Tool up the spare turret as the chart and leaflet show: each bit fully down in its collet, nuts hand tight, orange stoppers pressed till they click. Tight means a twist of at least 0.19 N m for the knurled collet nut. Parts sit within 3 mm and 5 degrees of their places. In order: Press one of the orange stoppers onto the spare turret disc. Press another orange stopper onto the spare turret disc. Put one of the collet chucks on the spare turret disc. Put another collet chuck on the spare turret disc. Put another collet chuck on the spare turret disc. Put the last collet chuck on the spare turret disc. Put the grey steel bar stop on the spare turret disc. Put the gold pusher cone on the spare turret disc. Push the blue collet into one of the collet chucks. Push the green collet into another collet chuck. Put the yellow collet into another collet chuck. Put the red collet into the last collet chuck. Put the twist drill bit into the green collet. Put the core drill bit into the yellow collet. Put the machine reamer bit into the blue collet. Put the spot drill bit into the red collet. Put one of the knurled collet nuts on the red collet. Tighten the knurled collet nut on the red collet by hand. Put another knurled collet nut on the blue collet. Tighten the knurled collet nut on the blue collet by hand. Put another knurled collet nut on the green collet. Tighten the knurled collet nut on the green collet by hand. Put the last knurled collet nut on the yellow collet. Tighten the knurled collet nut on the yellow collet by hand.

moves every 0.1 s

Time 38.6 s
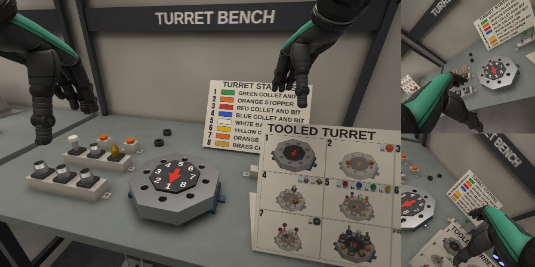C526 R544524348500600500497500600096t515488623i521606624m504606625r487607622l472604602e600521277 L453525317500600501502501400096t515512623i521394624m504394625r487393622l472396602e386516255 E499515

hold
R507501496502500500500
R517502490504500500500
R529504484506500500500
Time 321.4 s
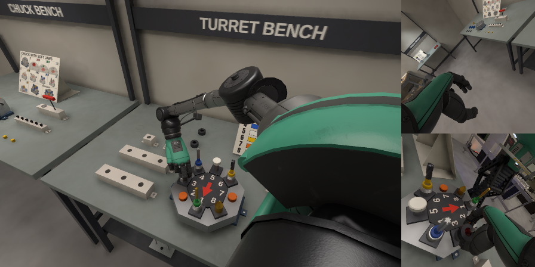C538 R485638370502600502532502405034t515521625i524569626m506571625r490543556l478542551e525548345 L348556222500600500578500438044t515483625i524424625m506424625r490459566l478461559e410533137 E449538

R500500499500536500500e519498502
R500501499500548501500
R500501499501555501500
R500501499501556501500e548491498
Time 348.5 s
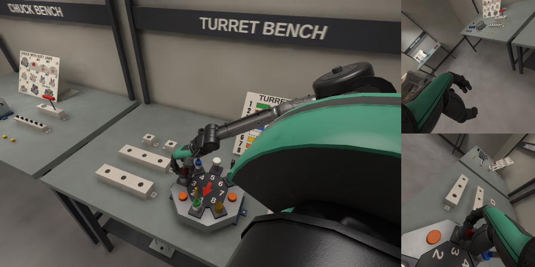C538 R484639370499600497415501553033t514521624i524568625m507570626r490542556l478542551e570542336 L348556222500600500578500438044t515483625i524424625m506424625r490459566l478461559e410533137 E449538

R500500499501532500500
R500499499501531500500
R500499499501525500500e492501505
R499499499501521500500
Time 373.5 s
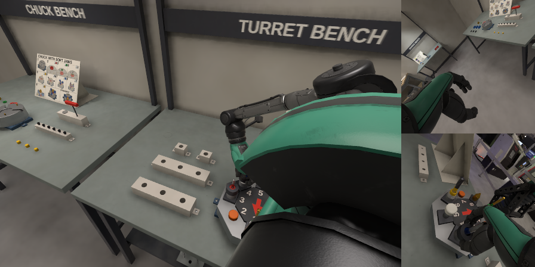C538 R540638365501600502535501406038t514519625i524572625m506572625r490540567l479539560e570541336 L348556222500600500578500438044t515483625i524424625m506424625r490459566l478461559e410533137 E449538

R500500499500542500500t502511498i499496499m500495498r500500498l500500498
R500500500500549500500t503519496i499494499m500492498r500500497l500500497
R501500500501551500500t504521496i499493499m500492498r500500497l501500497
R501500499501551500500i499492499m500492498r500500497l501501497
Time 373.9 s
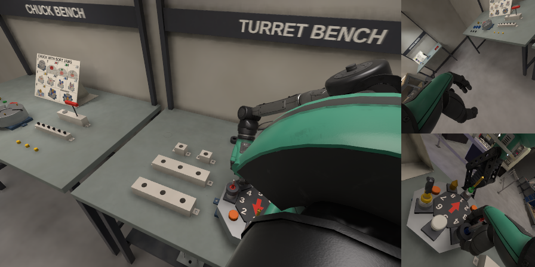C538 R540638365502600501475502403035t514521624i524571625m506571625r490540564l479539557e575540333 L348556222500600500578500438044t515483625i524424625m506424625r490459566l478461559e410533136 E449538

R501500498501551500500i499491498m500491498r500500497e526495480 Le500499500
R500500498501551501500t503520495r500500497l500500498
R500500498501551501500t504520495r500500497l500500498
R501500498500551500500
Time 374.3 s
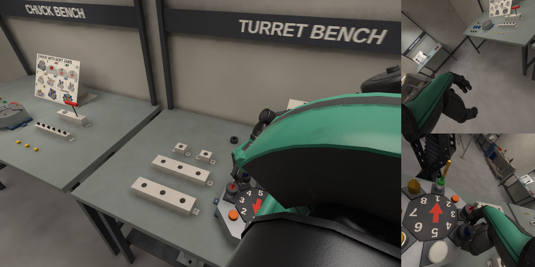C538 R539638365503600500412502452035t514521624i524570625m506570625r491540560l479540554e585537324 L348556222500600500578500438044t515483625i524424625m506424625r490459566l478461559e410533137 E449538

R500500499500551500500r499500497l500501498
R500500499501551501500
R499500498501549501500
R499500498501541500500t504520495r500501499l500501499
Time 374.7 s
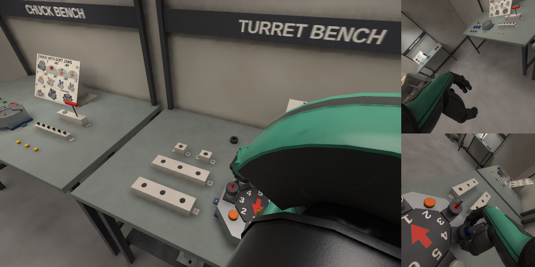C538 R539638366502600498401502513035t514521624i524570625m506570625r490540558l479541552e594533313 L348556222500600500578500438044t515483625i524424625m506424625r490459566l478461559e410533137 E449538

R499500499501530500500
R499500499501516500500
Rt505520495r500501499l500501499
hold
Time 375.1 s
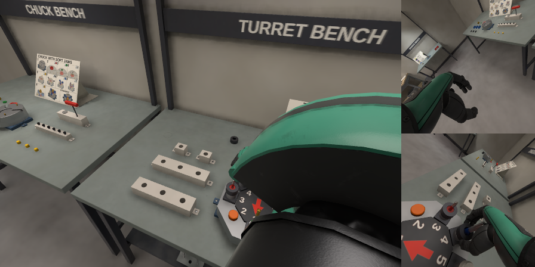C538 R540638366501600499409502540035t515521624i524571625m506570625r490541557l478542551e595529311 L348556222500600500578500438044t515483625i524424625m506424625r490459566l478461559e410533137 E449538

R498500498
Rt503515497i499494499m499494498r500501499
R499500498499498500500t501505499i500498499m500498499r500501500
R499500499499495500500t500499500i500501500m500501500r500500501
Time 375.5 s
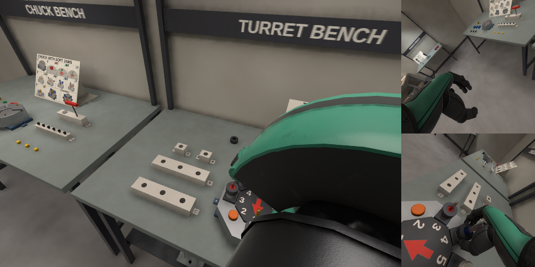C538 R540638366501600498408502540035t515521624i524571625m506570625r490542556l478542551e595529311 L348556222500600500578500438044t515483625i524424625m506424625r490459566l478461559e410533137 E449538

R499500499500491500500t500499500i500501500m501501500r500499501
R499500499500484500500t500498500i500502500m500502500
R500500499500471500500t500498500i500503500m500503500
R500500499499458500500t500497500i500503500m500503500
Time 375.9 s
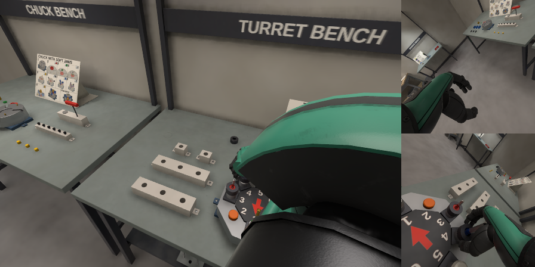C538 R540638366502600499400502508041t515517625i524574625m506573625r490541557l478542551e595533313 L348556222500600500578500438044t515483625i524424625m506424625r490459566l478461559e410533137 E449538

R500500500499451500500t500498500
R500500500499449500500t500500499m500502500r500500503l501498502
R500500500499449500500t500501500r500499504l500499503
R500500499499450499500l500499504
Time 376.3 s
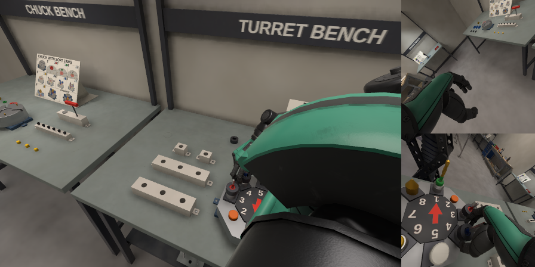C538 R540638365501600500415501447044t515517624i524575625m506575625r490541559l478541553e586538323 L348556222500600500578500438044t515483625i524424625m506424625r490459566l478461559e410533137 E449538

R501500499499450499500r500499506l500499503
R501499499499449499500t500501500l501497504
R501499500499449500500r500501503l501498503
R500500500499450500500r500500502l501500504
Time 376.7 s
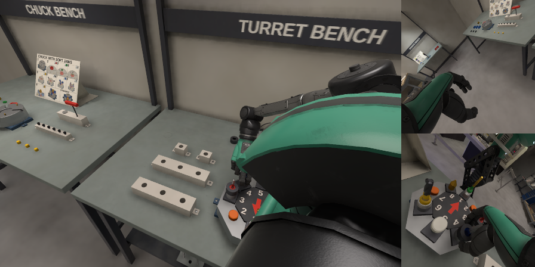C538 R540638365501600501480501402043t515517624i524575625m506575625r490540565l479538558e576540332 L348556222500600500578500438044t515483625i524424625m506424625r490459566l478461559e410533137 E449538

R500501501500450499500l500500502
R500500501500451499500
R500500500500459499500
R501500500500470499500
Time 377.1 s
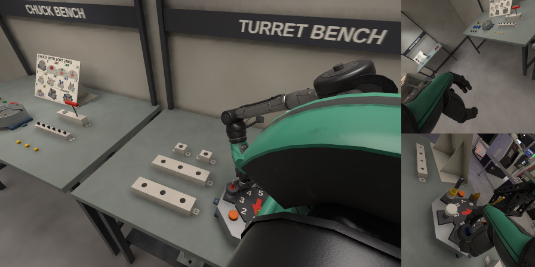C538 R540638365500600502542501409043t515518624i524575625m506575625r490540566l479538559e570541336 L348556222500600500578500438044t515483625i524424625m506424625r490459566l478461559e410533137 E449538

R500500500500484499500l500501500
hold
R500500500500499500500
hold
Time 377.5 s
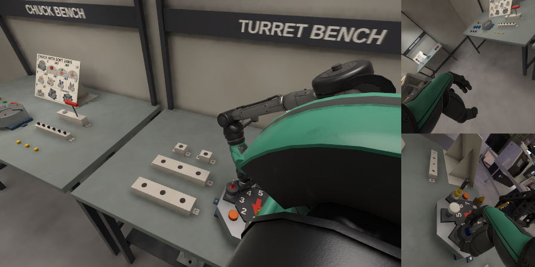C538 R540638365500600502550501414043t515518624i524575625m506575625r490540566l478539559e570541336 L348556222500600500578500438044t515483625i524424625m506424625r490459566l478461559e410533137 E449538

hold
R500500500500502500500t500503500i500498500m500497500
R500500500500505500500t500505500i500496500m500495500
R500500500500509500500t500505500i500496500
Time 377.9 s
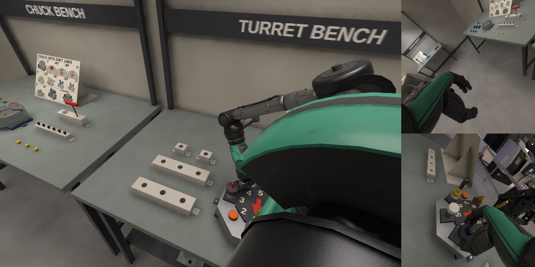C538 R540638365500600502547501411038t515520624i524573625m506573625r490540566l478539559e570541336 L348556222500600500578500438044t515483625i524424625m506424625r490459566l478461559e410533137 E449538

R500500499500515500500t500501500i500496500m500500501
R500500499500529500500t500499500i500496500m500501500
R500500499501542500500t501507499i499498500m500496499r500501499
R500500500501549500500t502515497i499496499m500493497r500500497l501500498
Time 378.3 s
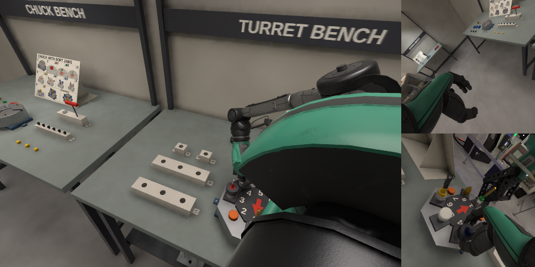C538 R540638365502600502502502400037t514520624i524571625m506572625r490540566l478539559e572541335 L348556222500600500578500438044t515483625i524424625m506424625r490459566l478461559e410533137 E449538

R500500500500551500500t503522495i499493498m500490497
R500500500500551501500r500500497l501500497
R500500499501550501500i499492498r500500497e526496480 Le500499500
R499499499501550500500l500500498
